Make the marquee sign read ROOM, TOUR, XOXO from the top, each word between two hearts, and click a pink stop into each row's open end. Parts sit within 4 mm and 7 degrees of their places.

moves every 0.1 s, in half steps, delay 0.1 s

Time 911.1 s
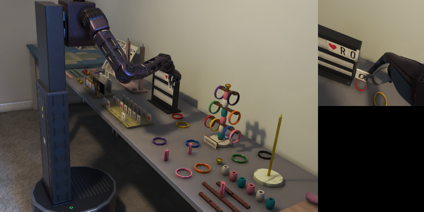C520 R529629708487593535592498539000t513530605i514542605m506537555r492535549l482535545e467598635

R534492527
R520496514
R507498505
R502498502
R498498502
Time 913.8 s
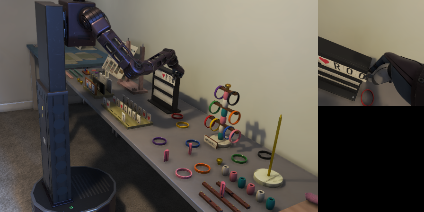C520 R532627725484593533592501540000t513531605i514543606m506537555r492535549l482535545e474598651

R495502503t499500500i500501500
Rt500498500i500502500
Rt500496500i499504500
R500500500t500491500i498510500m500500502r500500502l500500501
R503500496t500494500i499511500l500498502
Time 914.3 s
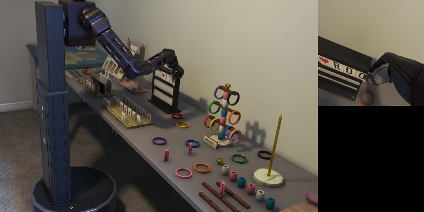C520 R532627726484593533592501540000t513529605i514545606m506537555r492535549l482535545e473598652

R509498481t500498500i499509499l500499503
R512498468i500502500m500500502r500500502l500500501
R494502454i500499500l500500501
R469510448i500498500l500500501
R437518446i500498500m500500502r500500502
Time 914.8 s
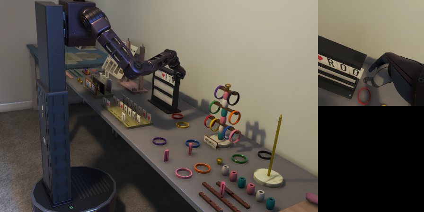C520 R533627720484593533592501540008t513525605i513555605m506537558r492535552l482534547e473597647

R415526444l500500501
R405534444l500500501
R404542446498498500500m499500502r500500501l500500501
R406548448
R410548449m500500502r500499502l501499501
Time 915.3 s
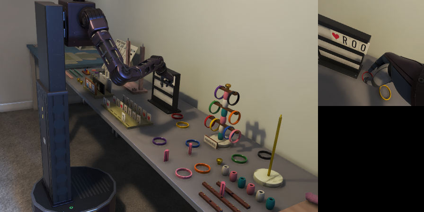C520 R514635705485593533592501540007t513525605i513553605m506537560r492535554l482533549e458601628

R408550447500498500500
R410550447m500500501
R410550447498498500500
R412552449498498500500
R419556453
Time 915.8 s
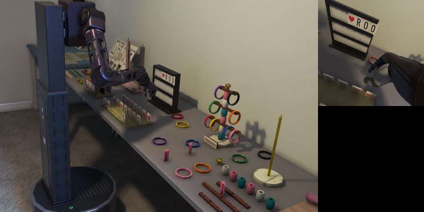C520 R491647692485594532591500541007t513525605i513553605m505536562r492534556l482532550e438599613

R432558461500498500500
R456550476
R474540487
R491526496
R498516500
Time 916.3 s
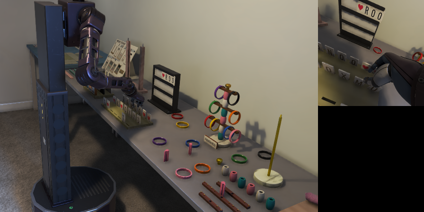C520 R476660683485594532591500542007t513525605i513553605m505536562r492534556l482532550e424597608

hold
hold
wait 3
R501500504
hold
hold
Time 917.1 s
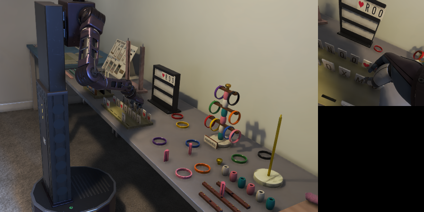C520 R476662683485594531591500542007t513525605i513553605m505536562r492534556l482532550e424597609

hold
R502512502
R502524502
R500532502
R500534500498500498500
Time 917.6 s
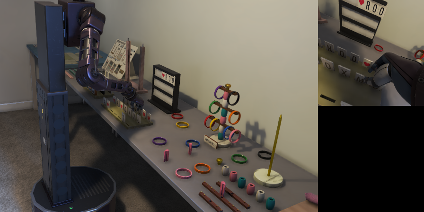C520 R476664683485594531591500542007t513525605i513553605m505536562r492534556l482532550e424598610

R500534500
R500528502t500506500i501495500
R500518502
R502510502t500506500i501494500
Rt500506500i500494500
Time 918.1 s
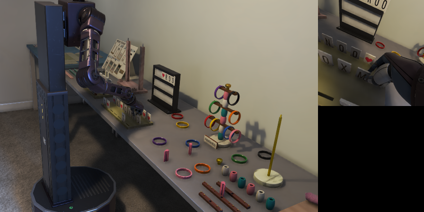C520 R476672683486594531591500542001t513530605i514549606m505536562r492534556l482532550e424601613

Rt499506500i500495500
Rt500503499i500496499
Rt500506497i501493497m500500499r500500499
Rt501507497i501492497m500500497r500500497l500500498
R500490502t501509497i501492497
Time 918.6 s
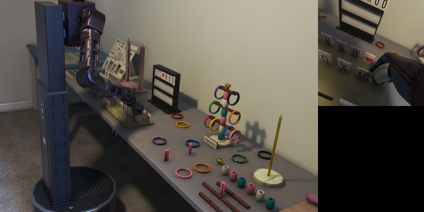C520 R477672683486594531591500542000t512533605i514545606m505536562r492534555l482532550e424601613

R500470502m500500497
R500446502m500500497r500500498l501500498
R502426502r500500498
R511420508
R532422516m500500498r499500498l500501499
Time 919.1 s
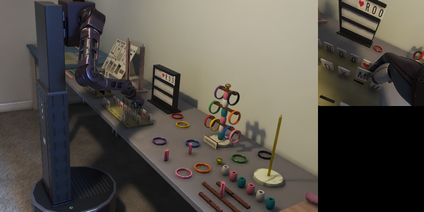C520 R477660683486594531591500542000t513533605i514545606m505537557r492534552l483532546e424598609

R558430529502502500500
R580440539
R595444546502502500500
R601446549502502500500m500501499r500501499l500501499
R599448547502504500500
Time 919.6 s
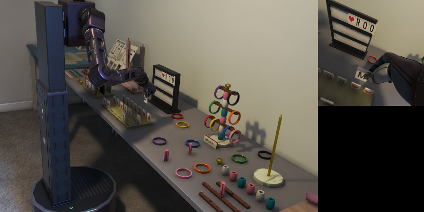C520 R495644691486594532591500541000t513533605i514545606m505537556r491534550l482533545e438597611

R599450547502504498500
R599452551
R600454553502502498500
R600458555
R595464558502502500500
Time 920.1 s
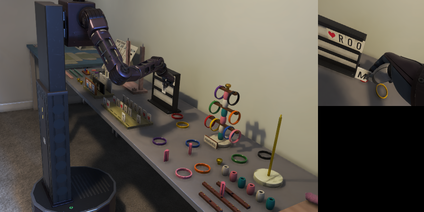C520 R520632703487593534592499539000t513533605i514545606m505538555r491535549l482534545e459598626

R583472556
R565480546
R541488532
R521494518
R509498508
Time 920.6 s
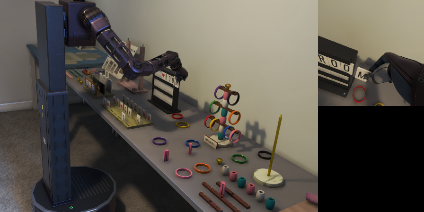C520 R537627715486593535592499538000t513533605i514545606m505538555r491535549l482534545e473596643

hold
R498498502
hold
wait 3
R496498499
hold
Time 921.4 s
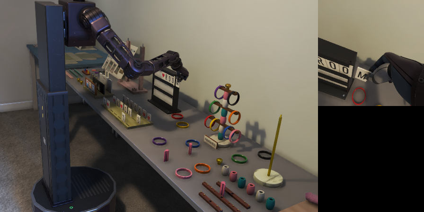C520 R538627715487593535592499538000t513533605i514545606m505538555r491535549l482534545e474596644

hold
hold
R493498507498500498500
R487498516
R484498523
R480498529
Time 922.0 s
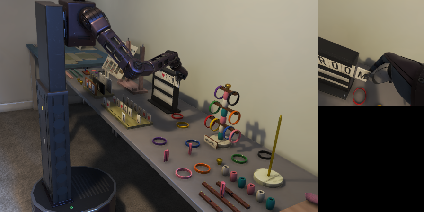C520 R536627717488593534592498538000t513533605i514545606m505538555r491535549l482534545e473596644

R480498531
R480500531
R482500529
R483500527
hold
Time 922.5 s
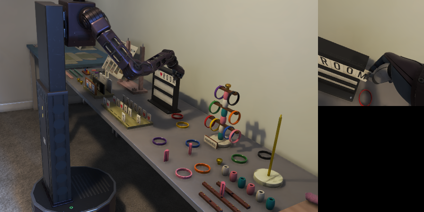C520 R532627724488593534592498538000t513533605i514545606m505538555r491535549l482534545e473598649

R495500507t502508498r500501499
hold
hold
hold
Rt501504499i501496499
R498500502t500500499i500499500
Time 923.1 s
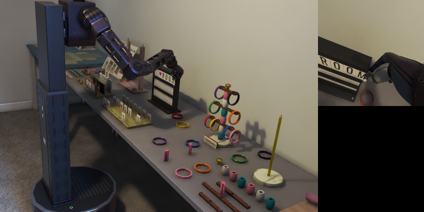C520 R531627725488593534592498538000t513533605i514545606m505538555r492536549l482534545e472599650

Rt500498500i500502500
Rt500496500i499504500
R498500500t500492500i499508499m500500502r500500501l500500501
R501500494i499509499m500501503r500500503l500499503
R509498481t500496500i500505500m500499505r500498505
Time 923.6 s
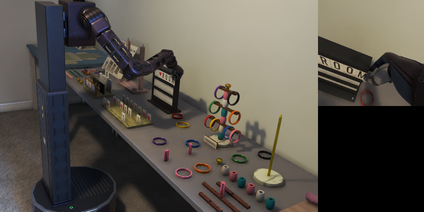C520 R531627725488593534592498538004t513527605i513551605m505538556r492535549l482534545e472599650

R512498470i500501500m500499504r500499504l500500502
R496502457m500500502r500499503l500500501
R471508450t500501500m500500502l500500501
R438516452l500500501
R410522461r500500501l500500501
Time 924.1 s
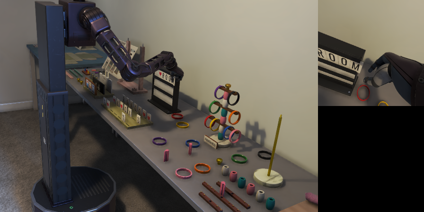C520 R530628716488593534592498538008t513525605i513554605m505537561r492534555l482534548e470598643

R394526481498498500500m500500501
R391528496m500500501
R389532508l501499501
R390532514500498502500
R391532519e437524490
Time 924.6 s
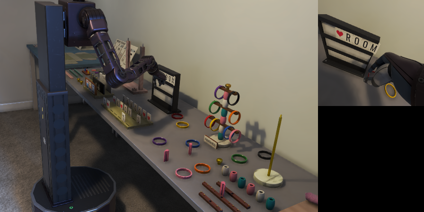C520 R503635712488593533592498539007t513526605i513554605m505537562r492534555l482533549e454604631

R391532519
R391530519498498500500
R393530519
R392532521498498502500
R392532521
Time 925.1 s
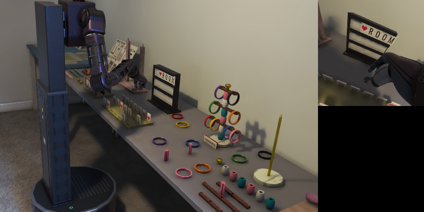C520 R476643717488594532592498540007t513526605i513554605m505537562r492534555l482533550e436611631

R391530521500498502500
R391532519
R393532519500498500500
R395534519498498500500e417494509
R403538519
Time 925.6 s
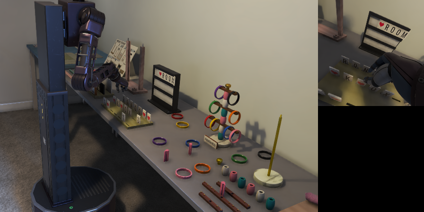C520 R449651721486594532591499541007t513526605i513554605m505537562r492534555l482533550e413613633

R418542515
R443542510500498502500
R470536507
R489524504
R499512504
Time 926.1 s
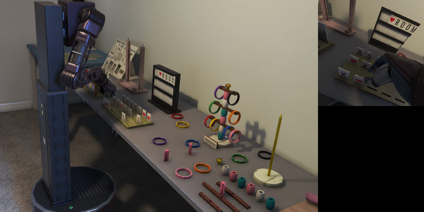C520 R433661724486594531591500542007t513526605i513554605m505537562r492534555l482533550e399611635

R502506502
hold
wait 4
R502500502
R504502503
hold
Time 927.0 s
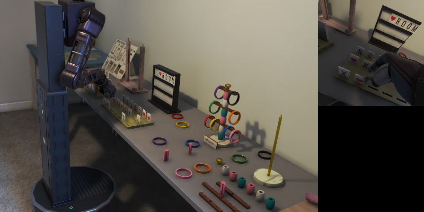C520 R434662724486594531591500542007t513526605i513554605m505537562r492534555l482533550e399611636

hold
R500500502
hold
R500506502
R500516502
R500528502
R500534502
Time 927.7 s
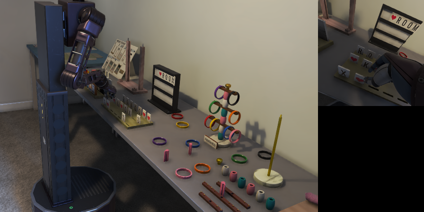C520 R434664724486594531591500542007t513526605i513554605m505537562r492534555l482533550e400611636

R500534502
R500532500
R500524500t500506499i500496500
R500514502
R500506502t500506500
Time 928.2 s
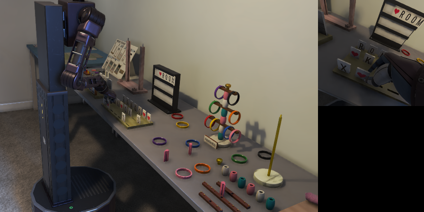C520 R434671724486594531591500542003t513528605i513552605m505537562r492534555l482533550e399612638

Rt500504500i501496500
R500502502t500503500i501496500
Rt500505500i501496500
Ri500496500
R502498502t500503499i500497499
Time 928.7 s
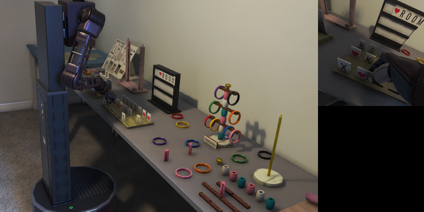C520 R434672724486594531591500542000t513534605i514548606m505537562r492534555l482533550e399612638

R500480502t501505497i501493497m500500497r500500498l500500498
R500460502
R500438502t500509498i501492498r500500497e503496484
R506424501t500509498m500500497l501500498e507496485
R527424497r500500498e521500486
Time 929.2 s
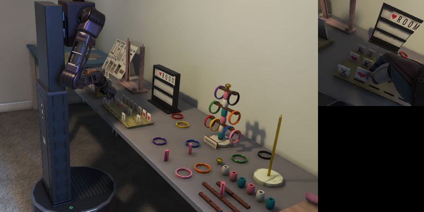C520 R434662724486594531591500542000t513534605i514546606m505537559r492534553l482533548e399611636

R552434491500502500500m500500497r500500498l501501498e539506487
R582448485
R603458480
R614466478502500500500m500500499r500501498l500501499
R616470478502502500500
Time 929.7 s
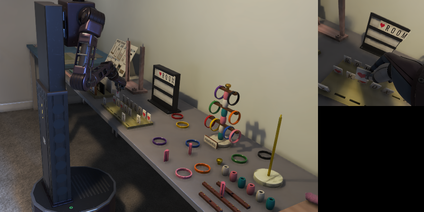C520 R451648720486594532591500541000t512535605i513547606m505537556r492534551l483534545e411613633

R614470478
R614470478500502498500
R614470476
R614470476502502498500e591472482
R614470476
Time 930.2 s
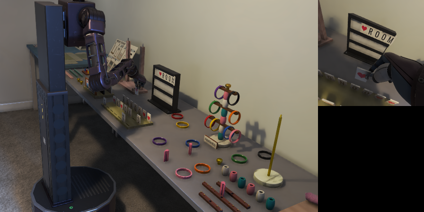C520 R480640714487594533591499540000t512535605i513547606m505537555r492535549l482534545e435610629

R614470478502504500500
R614470478
R613468480
R614468486500502498500
R614470497
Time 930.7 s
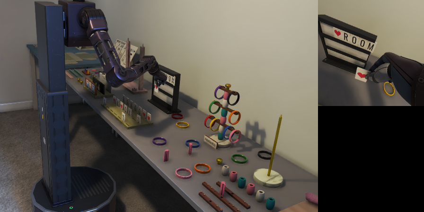C520 R510633708487593534592499539000t512535605i513547606m505537555r492535549l482534545e455602627

R612474512
R601478527
R579482535
R555486534
R530492526
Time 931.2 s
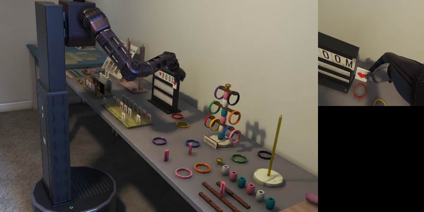C520 R535627713487593535592499538000t512535605i513547606m505537555r492535549l482534545e471596639

R512496514
R503498505
hold
hold
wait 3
R494498499
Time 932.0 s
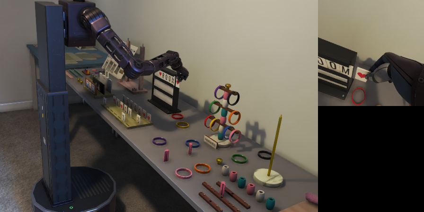C520 R538627715488593535592498538000t512535605i513547606m505537555r492535549l482534545e474595644

hold
hold
R498498502502500500500
hold
R498500502500500500500
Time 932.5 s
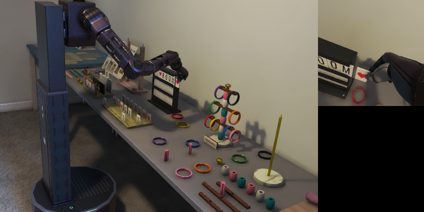C520 R537627715488593535592498538000t512535605i513547606m505537555r492535549l482534545e474595643

R495500505500500500500
R490498510504500499500
R486498520507500497500
R483498525
R480498529t502508497
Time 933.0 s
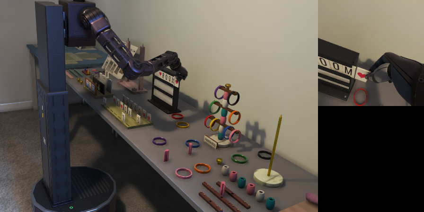C520 R536626717488592537592497538000t512535605i513547606m505537555r492535549l482534545e473596643

R480498531
R482500531
R483502527
R486502520
R492500511
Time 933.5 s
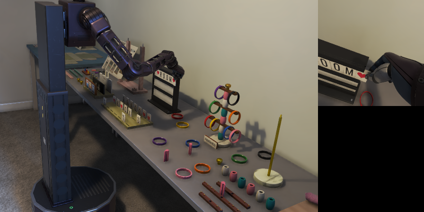C520 R532627724488592538592496538000t513534605i513546606m505537555r492535549l482534545e472599648

hold
hold
R498500502t501506498i501494498
R495502503t500502499i500498499
Rt500499500i500501500
Rt500497500i500503500
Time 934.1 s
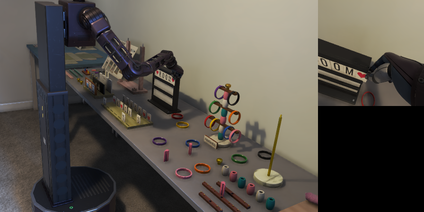C520 R531627725488592538592496538000t513534605i513547606m505537555r492535549l482534545e472599649

R500500500t500495500i499505500
R503500494t500491500i499508500m500500502r500500502l500499502
R509498481t500494500i499508500l500498502
R512498468i500503500l501498503
R496502455i500499500m500500502r500500502l500499502
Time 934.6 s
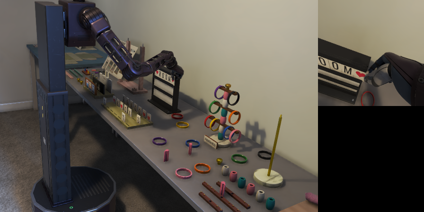C520 R532627725488592538592496538005t513527605i513553606m505537556r492535550l482534546e472599648

R469510450
R433518453m500500502l500500501
R407524463m500500502r500500502l500500501
R394532481498500500500l500500501
R389536496496498501500m500500502l500500501
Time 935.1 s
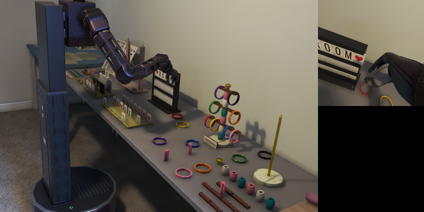C520 R522630712489592538593496538007t513525605i513553606m506537559r492534553l482532548e464600634

R389540508r500500501
R392540515498498502500m500500502l500501501
R393542519498498502500r500499501
R391542519496496501500
R393542519
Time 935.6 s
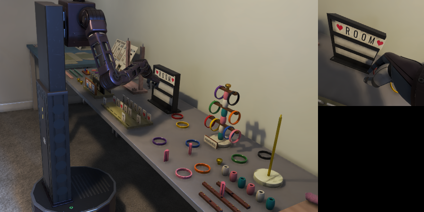C520 R495640714488593536592497539007t513525605i513553606m506537562r492534555l482533550e446608630

R393540519496498501500
R393540519496498501500
R395542519e422510506
R403548517498498502500e428506507
R416552515498496502500
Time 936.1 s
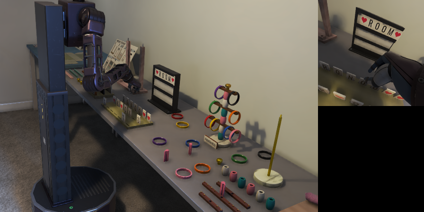C520 R468651718487594532591499541007t513525605i513553606m506537562r492534555l482533550e425613632

R445546510
R470538507
R489526502
R495516503
hold
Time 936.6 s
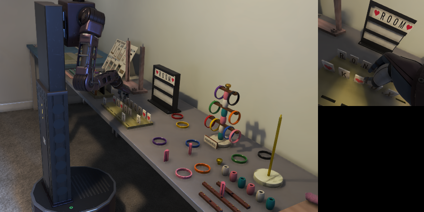C520 R455661720486594531591500542007t513525605i513553606m506537562r492534555l482533550e415613633

hold
hold
hold
R502500500
R504500501
R504500503
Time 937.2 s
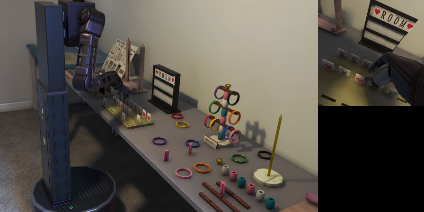C520 R455662720486594531591500542007t513525605i513553606m506537562r492534555l482533550e414613634

hold
hold
hold
R500512502
R500524502
R500534502
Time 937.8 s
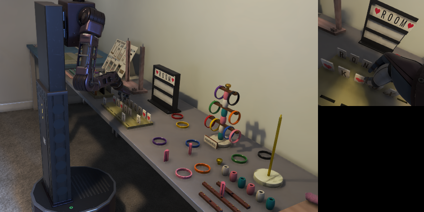C520 R455663720485594531591500542007t513525605i513553606m506537562r492534555l482533550e415614634

R500536502498500500500
R500532502
R500526502t500505500i501494500
R500518500
R500510502t500505500i501493500
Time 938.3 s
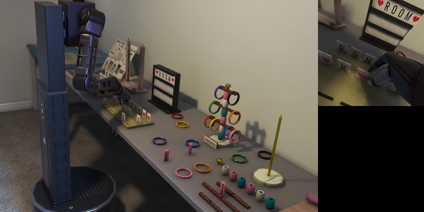C520 R455671720486594531591500542004t513527605i513551606m506537562r492534555l482533550e414614636

R500506502t500505500i501493500
R500502502t500505500
Rt500505500
Rt500505498i500495498
Rt501508496i501492497m500500497r500500498l500500498
